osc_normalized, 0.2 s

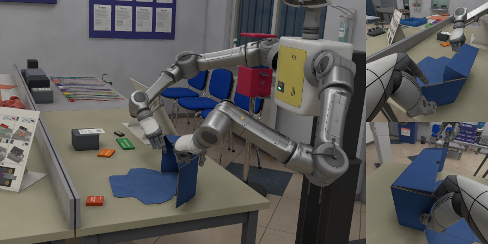R 586 -119 98, -41 4 -91, 7 100 1, 0, tips 17 41 133, 18 60 135, 7 49 67, -12 46 60. L 574 241 181, -34 -47 -81, -79 61 -2, 27, tips 14 -20 134, 16 -81 135, 6 -47 80, -11 -43 72. Base. Camera 984 1581 667, -26 -93 -25, -97 25 5

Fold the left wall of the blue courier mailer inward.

[0.000, 0.000, 0.000, 0.000, 0.000, 0.000, 1.00, 0.013, 0.040, -0.038, 0.013, -0.041, -0.039, 0.000, 0.000, 0.000, 0.000, 0.000, 0.000, -0.003, -0.029, -0.129, 0.011, -0.006, -0.027, 0.48, 0.000, 0.000, 0.000, 0.000, 0.000, 0.000, 0.000, 0.000, 0.000, 0.000, 0.000, 0.000, 0.000, 0.000, 0.000]
